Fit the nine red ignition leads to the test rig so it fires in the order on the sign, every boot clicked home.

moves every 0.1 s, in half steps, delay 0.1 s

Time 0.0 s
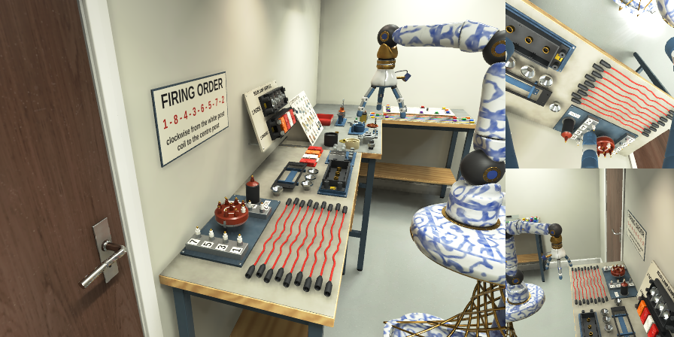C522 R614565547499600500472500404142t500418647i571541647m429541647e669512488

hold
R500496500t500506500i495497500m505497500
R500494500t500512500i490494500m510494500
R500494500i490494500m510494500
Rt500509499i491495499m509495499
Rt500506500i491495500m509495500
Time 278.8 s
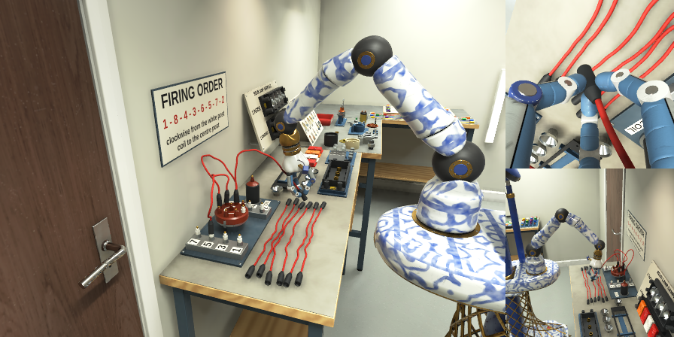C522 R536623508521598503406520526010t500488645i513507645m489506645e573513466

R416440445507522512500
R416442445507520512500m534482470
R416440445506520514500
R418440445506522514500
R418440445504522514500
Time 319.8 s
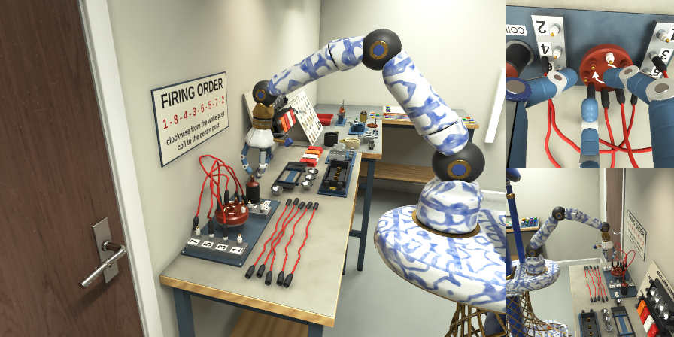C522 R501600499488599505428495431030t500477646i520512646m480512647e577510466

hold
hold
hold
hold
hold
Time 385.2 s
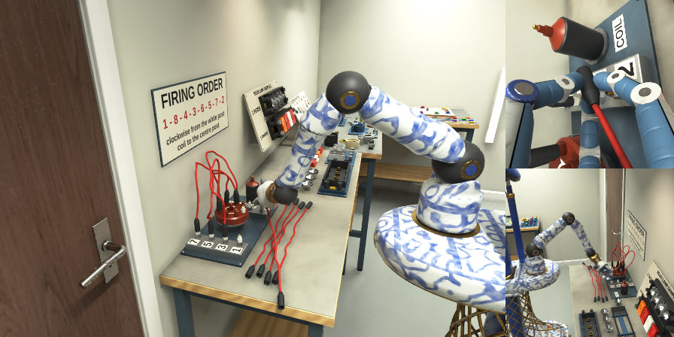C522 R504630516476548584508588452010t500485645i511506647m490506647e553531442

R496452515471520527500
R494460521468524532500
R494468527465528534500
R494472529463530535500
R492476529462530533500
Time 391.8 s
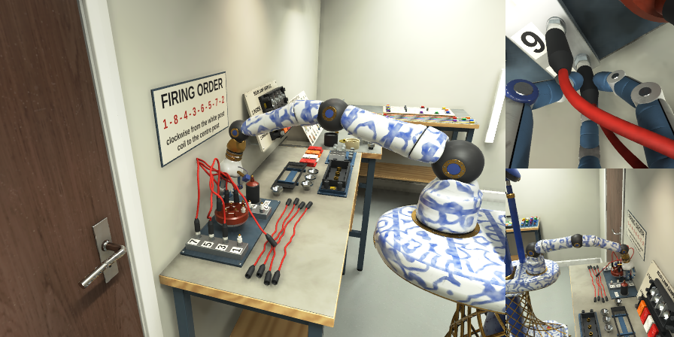C522 R470633529474596506405475482010t500484646i511506647m490505648e558555490

Rt500515492i477488485m523487484
hold
Rt500510495i484492490m516491489
Rt500501498i498500496m502500496
Rt500494500i507505499m492505499
Rt500494500i508506499m490506499
Rt500493501i508506500m489506500
Rt500497501i506505500m494503500
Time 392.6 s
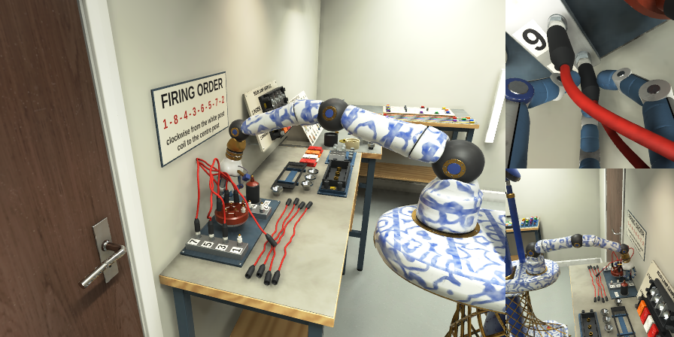C522 R470632529474596506405475482021t500479646i516509646m485509646e558555490

Ri505503500m498501500
Rt500501500
Ri501501501
R501498498i500500501
R502492499m501500500
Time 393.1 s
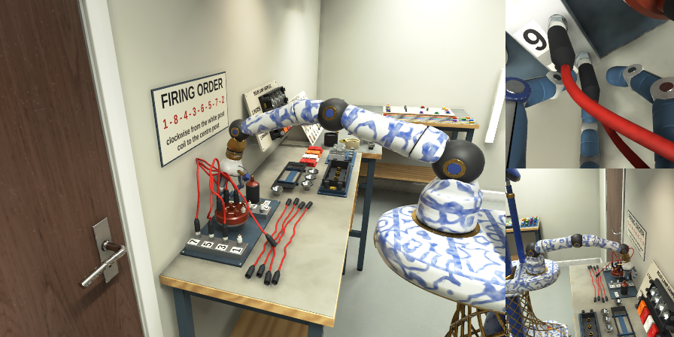C522 R471633529474596506405475482033t500477646i523514646m479512646e558555490

R504482499i498499500
R512470503501502498500i498498500
R518460509501506498500i498498500
R524456526501510498500
R529458544501514498500i499499500
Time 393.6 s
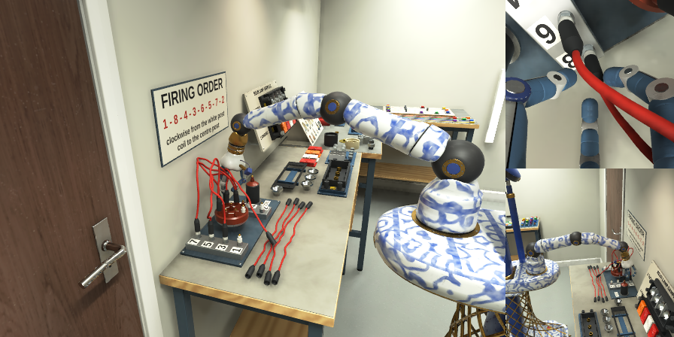C522 R473626531475596507404476484030t500477646i520511647m480512646e560550490

R537464558501512496500
R543464562501508498500
R549462547
R553460527
R547464511
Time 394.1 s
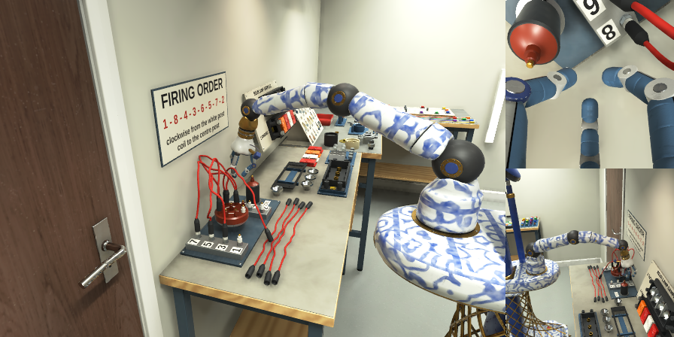C522 R484617544476597509403477491029t500477646i520511647m480512646e565545495

R535472502
R517486499
hold
hold
hold
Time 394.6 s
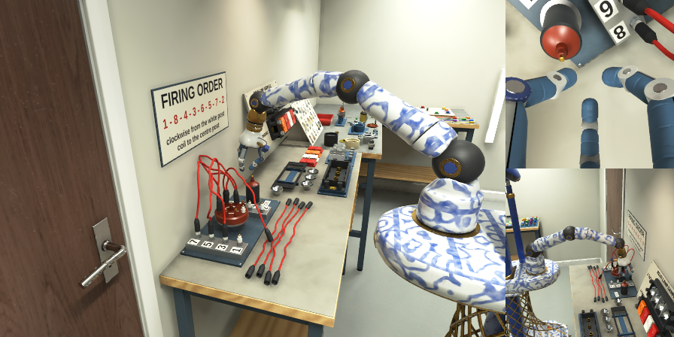C522 R490612544476597509403477491029t500477646i520511647m480512646e571536495

R509500490499504498500
R517502478499506498500
R529502458497510497500
R541502443495514496500e529446479
R549504429493520494500e532440469
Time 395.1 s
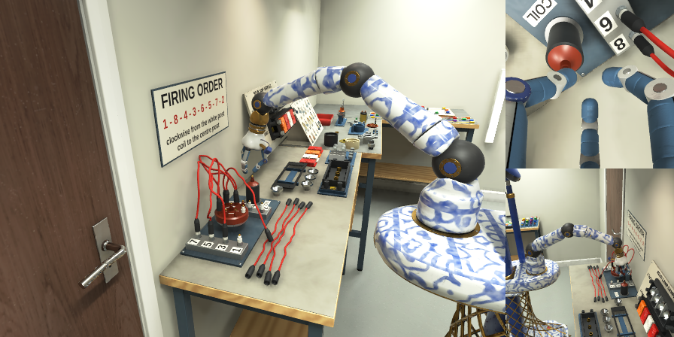C522 R494613538478597509402479497029t500477646i520511647m480512646e573531493

R553506417492524491500
R551508408492526491500
R548510405492528491500
R543514406493530490500
R538516405491530489500
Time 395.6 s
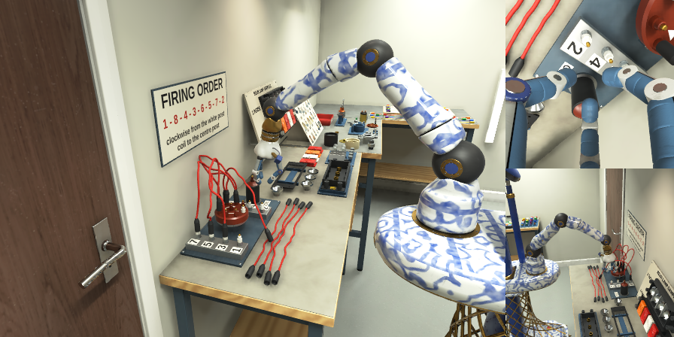C522 R508615516485599507403484520029t500477646i520511647m480512646e580516482

R527518404493532490500
R519522404493532488500
R505528408493530488500
R495532415494526490500
R487532430496522493500
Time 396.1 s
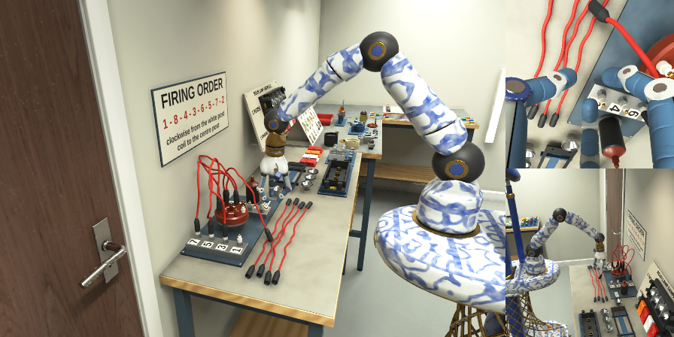C522 R513621492496600504412495547029t500477646i520511647m480512646e578511470

R482530445497514495500
R483526464499508498500
R487520480
R494510492
R497502497
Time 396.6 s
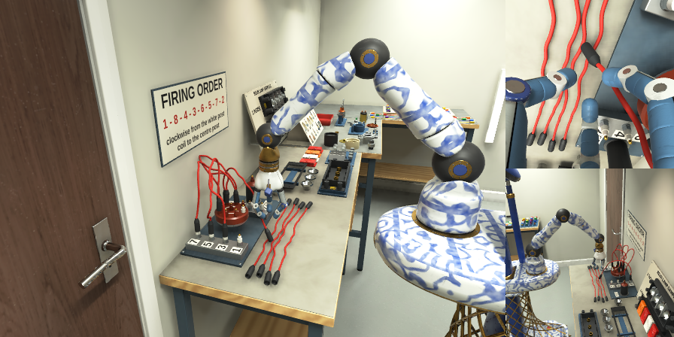C522 R509628481499600503416498555029t500477646i520511647m480512646e571515465

hold
hold
R500510500
R499522502
R499540502498500501500
R498552501
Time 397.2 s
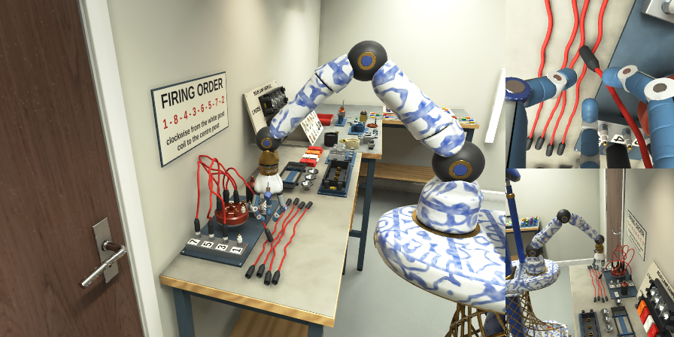C522 R509631481499600502416498555029t500477646i520511647m480512646e569516466

R498554501
R498546499
R500534500
R500524500
R500518500
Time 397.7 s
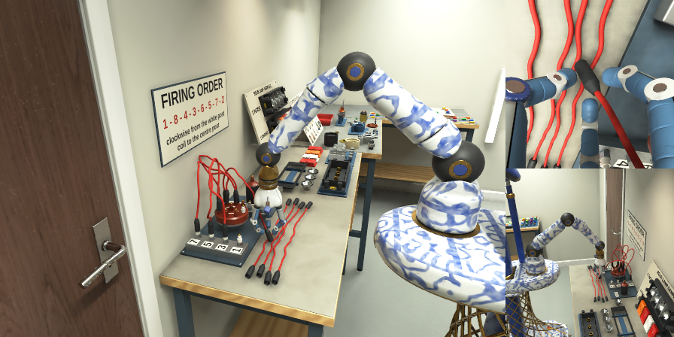C522 R508643481498600501416498555029t500477646i520511647m480512646e564522468

R500510500
hold
R502502501
hold
hold
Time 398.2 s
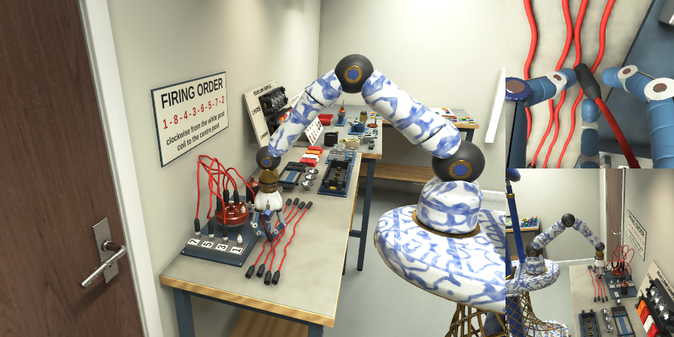C522 R508645481498600501416498555029t500477646i520511647m480512646e563524468

Rt500502500i497499499m501499500
Rt500505500i495498499m503498500
Ri495498500
Rt500505500i496498500m503498500
Rt500505500i496498500m503498500
Ri496497500m503498500
Rt500505500i496498500m503498500
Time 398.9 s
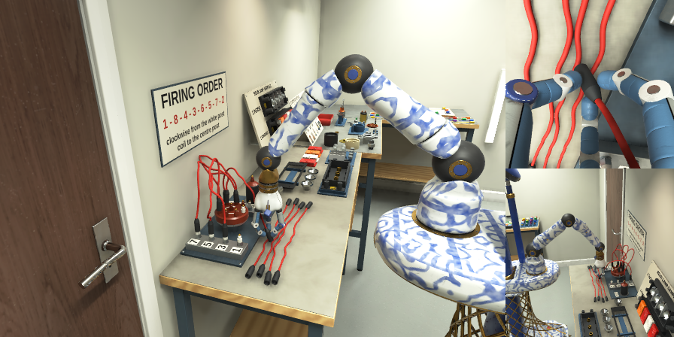C522 R508645481498600501416498555018t500484646i514508646m484509646e563524468

Rt500501500i499500500m500500501
Rt500511494i486492491m514492492
Rt500522486i473484479m528484480
Rt500529480i465479468m536480469
Rt500527481i467481470m534481471
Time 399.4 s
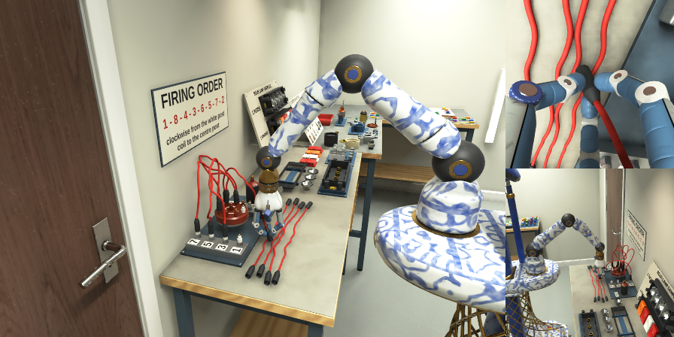C522 R508645481498600501416498555012t500487646i511507645m486508646e563524468

Rt500526482
Ri467482471
hold
R500498500
R500492500
R500482500
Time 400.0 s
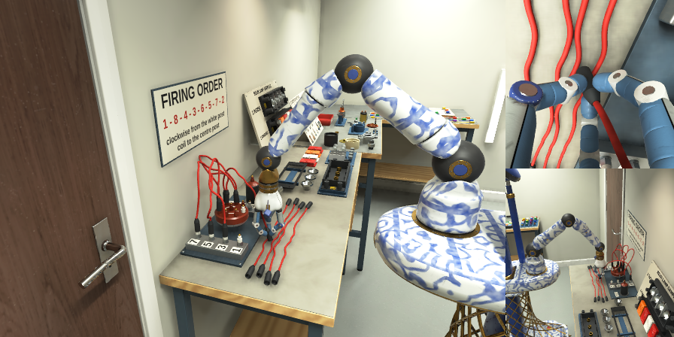C522 R508645481498600501416498555010t500489645i511506645m486508645e563524468

R498464501
R493446502501498502500
R485426502503498505500
R474412503504498509500
R459408507507496512500i467483472m534481471
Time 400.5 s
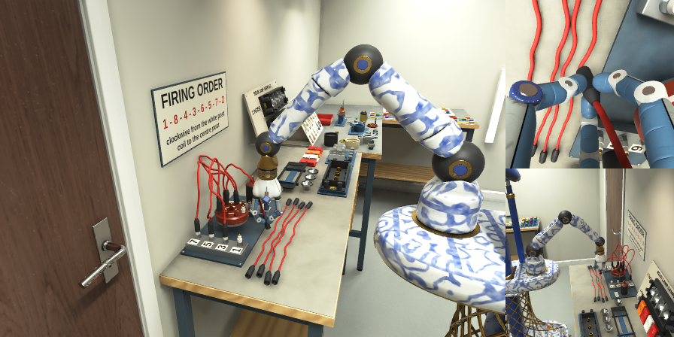C522 R506632482496600503416495554010t500489645i511506645m486508645e568518467

R445412511510494515500
R434428514512494518500
R431446516512494518500
R435470515509496513500
R444490515506498510500
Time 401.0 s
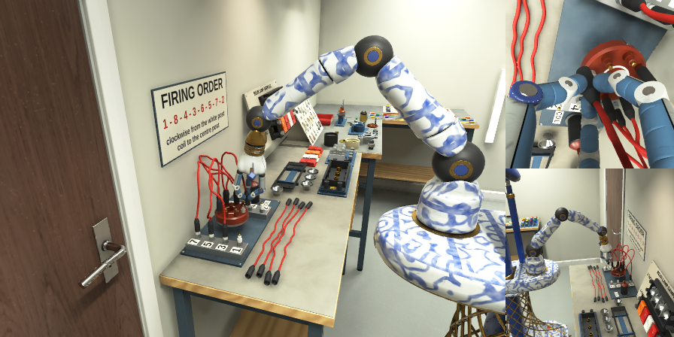C522 R490613485481598511415478549010t500489645i511506645m486508645e572513463

R459506511
R475512507
R489508503502500501500t500525483i466484471m534481470
hold
R500500500
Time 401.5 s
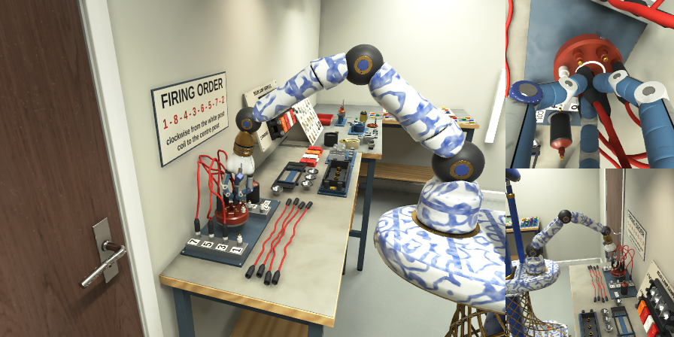C522 R483614487479597513416475548010t500489645i511506645m486507645e567518463

hold
R500502500
R502510499501500502500
R504520499503500505500
R504526499503500505500e499502504
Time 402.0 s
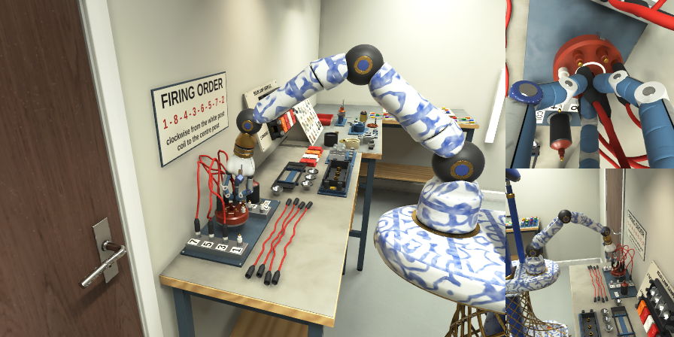C522 R483615487478597513416474548010t500489645i511506645m486507645e566518463

R502526501502500501500
R502520501496500493500
R501514498488500484500
R501510498483500479500
R502510499484500477500m535482470
